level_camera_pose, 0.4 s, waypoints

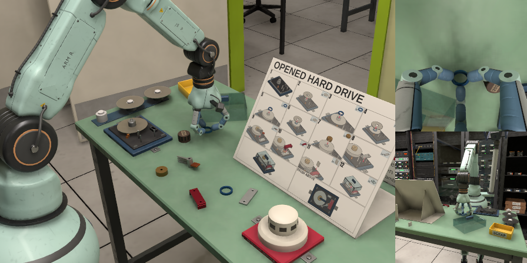R -21 728 1217, 0 100 0, -100 0 4, 26, tips 0 -23 132, 17 10 132, -18 9 132. Base. Camera 748, -3 51 86, 100 6 0
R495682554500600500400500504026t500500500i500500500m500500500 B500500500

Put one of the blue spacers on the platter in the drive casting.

R481675557500600500400500507011t500505497i495496497m506496497
